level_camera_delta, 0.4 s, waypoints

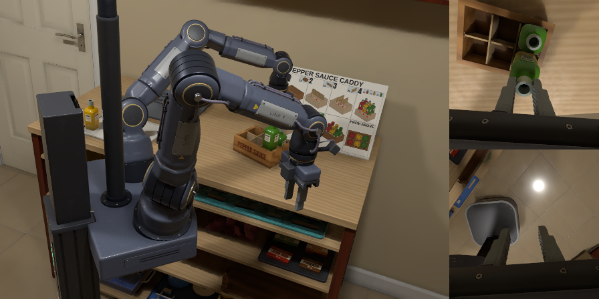R 229 721 1000, 0 100 0, 42 0 -91, 40. L 235 787 1575, 0 100 1, 84 1 -54, 22. Base. Camera 962, 4 50 86, 100 -7 0

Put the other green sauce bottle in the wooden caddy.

R500500500 L500532500499500499478 B500500499
